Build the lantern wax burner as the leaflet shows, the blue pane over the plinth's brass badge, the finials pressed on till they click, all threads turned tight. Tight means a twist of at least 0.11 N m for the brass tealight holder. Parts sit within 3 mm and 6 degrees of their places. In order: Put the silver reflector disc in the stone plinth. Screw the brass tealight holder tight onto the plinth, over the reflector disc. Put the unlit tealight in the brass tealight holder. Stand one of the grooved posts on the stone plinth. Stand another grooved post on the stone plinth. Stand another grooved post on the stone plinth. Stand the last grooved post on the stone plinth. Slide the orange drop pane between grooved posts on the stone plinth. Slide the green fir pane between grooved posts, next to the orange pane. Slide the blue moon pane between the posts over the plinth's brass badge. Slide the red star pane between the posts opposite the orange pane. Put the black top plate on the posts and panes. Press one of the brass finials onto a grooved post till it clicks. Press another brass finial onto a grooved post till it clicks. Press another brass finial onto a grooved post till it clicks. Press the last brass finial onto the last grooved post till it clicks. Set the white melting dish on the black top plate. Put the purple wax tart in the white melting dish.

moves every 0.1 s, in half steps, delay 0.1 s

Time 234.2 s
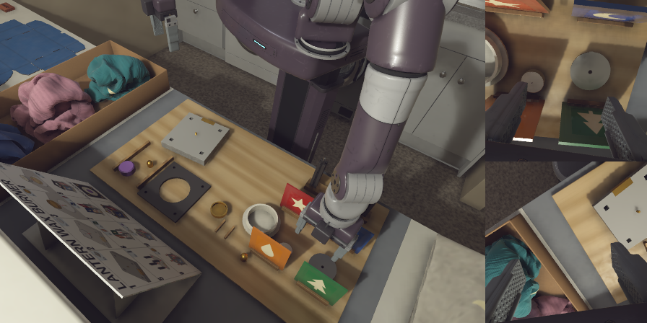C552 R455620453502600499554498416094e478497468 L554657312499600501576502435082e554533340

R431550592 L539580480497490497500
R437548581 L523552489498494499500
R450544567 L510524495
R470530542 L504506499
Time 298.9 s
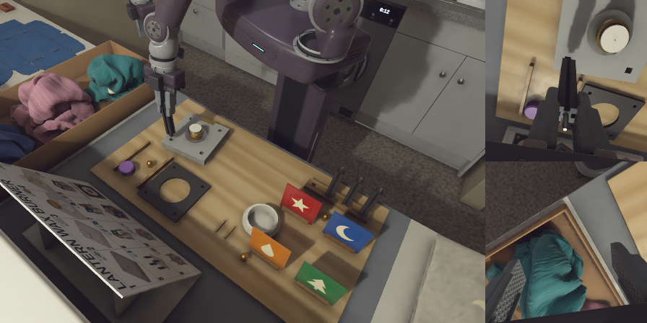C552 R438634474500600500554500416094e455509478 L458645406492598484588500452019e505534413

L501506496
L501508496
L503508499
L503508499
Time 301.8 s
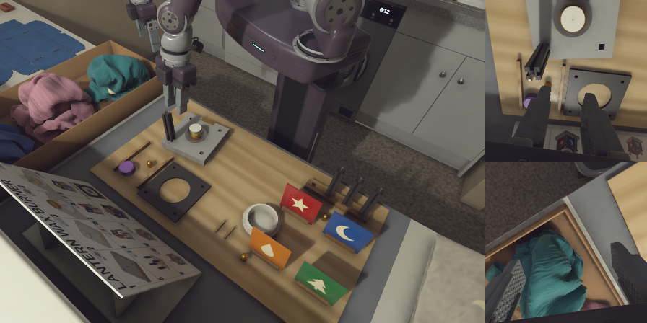C552 R438634474501600500554500416094e455509478 L469634397489599489572500431034e516522406

Re498500499 L585496454503564492500e518466462
Re500500500 L583498458503564492500e514470460
Re502500501 L583498460503564492500e516478461
L583500460501564492500e525488466
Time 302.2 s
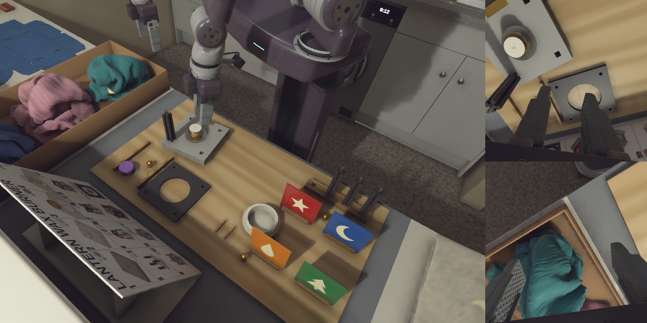C552 R438634474501600500554500416094e455509478 L487633387490599497533500406034e522514398

Re504500501 L584502460499564491500e525490466
Re506500502 L590504462498562493500e522490463
L594504464498562493500e524490462
Re500500500 L602504460496562492500e529492460
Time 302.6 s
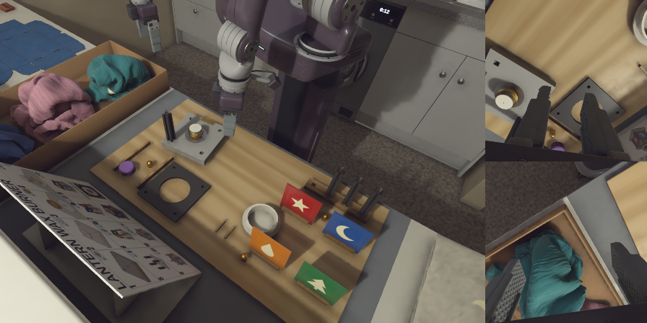C552 R439634474501600500554500416094e456509478 L505634379494600501487500401034e528511391

L611506457496562492500e539494457
L619510458496552494500e551500459
L624510462498534495500
L626512464498516495500
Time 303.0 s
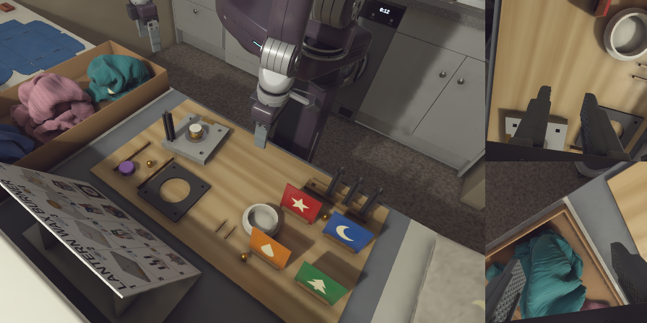C552 R438634474501600500554500416094e456509478 L527635369498600501446500416034e539510384

L627512465e576510461
L626514469499506497500e583514475
L625514471e589518490
L614516479498504499500e579520492
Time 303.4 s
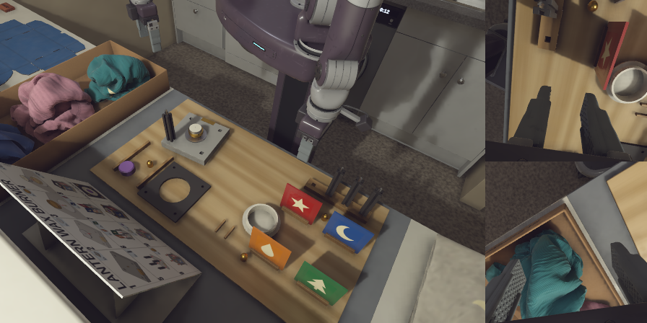C552 R439634474500600500554500416094e457509479 L554638362499600501441500419034e555512375

L595518485
L567516492
L537512498
L515508501
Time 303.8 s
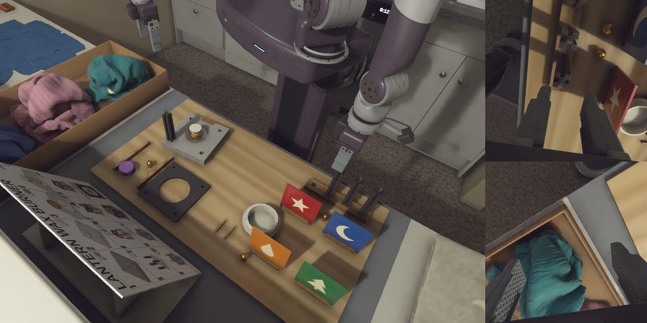C552 R439634474500600500554500416094e458509479 L574641358498600500440499420034e569517373

hold
L502500501
hold
hold
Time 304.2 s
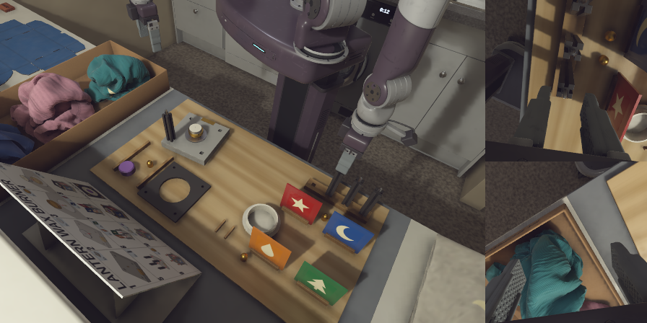C552 R439634474500600500554500416094e457509479 L576642358500600500440500420034e570518373

hold
hold
L499500502
hold
hold
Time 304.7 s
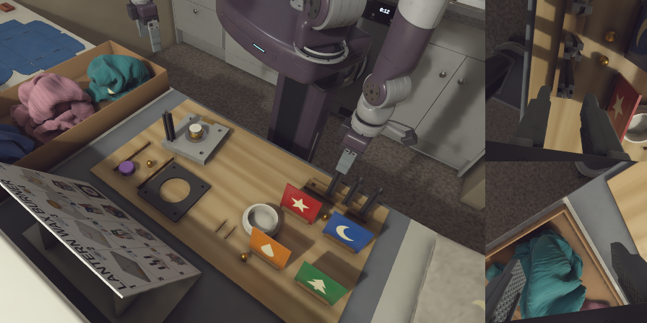C552 R439634474500600500554500416094e457509479 L576643358500600500440500420034e570518373

L499498502
hold
L500500500
L499510502
L499522504
Re498500499 L499534502e503530486
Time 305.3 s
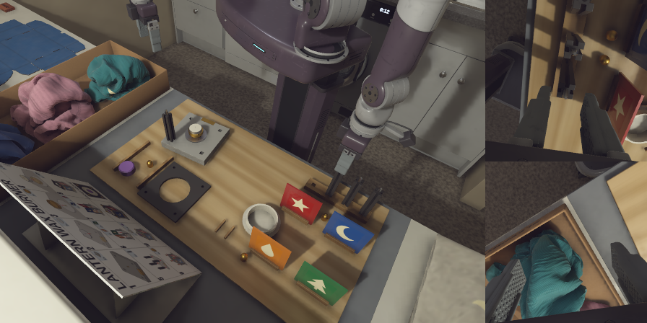C552 R439634474500600500554500416094e457509479 L575644359500600500440500420034e570518372

L499538502
L499534502
L499528502
L499518502
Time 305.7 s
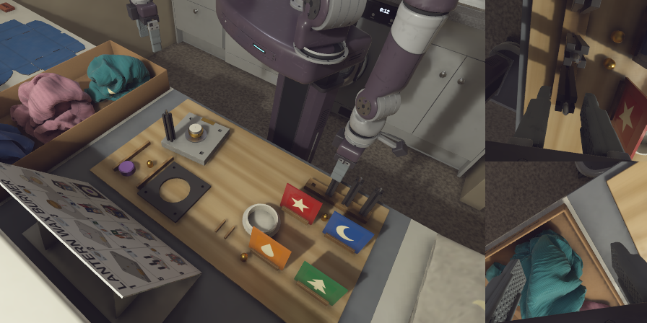C552 R439634474500600500554500416094e457509479 L575652359500600500440500420034e572525368

L499510502
L500504500
L502500501500500500477e502502494
Le502500494
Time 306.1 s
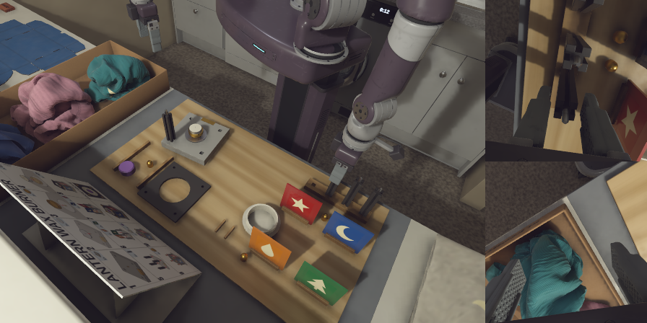C552 R439634474500600500554500416094e457509479 L575655359500600500440500420034e572528368

L500500500
hold
L499496502
Re502500501 L500476500e500476500
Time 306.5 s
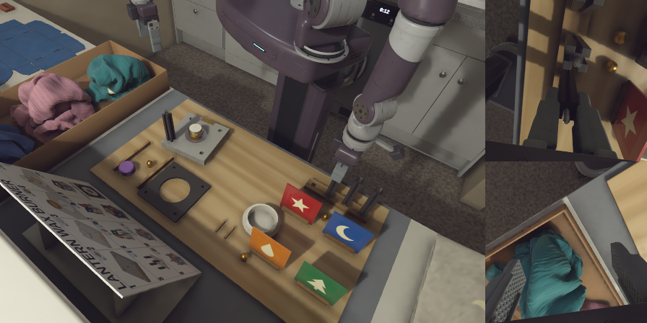C552 R439634474500600500554500416094e457509478 L575654359500600500440500420019e572528367

L496454501
L471454502
L443464505
L409470510500498500500
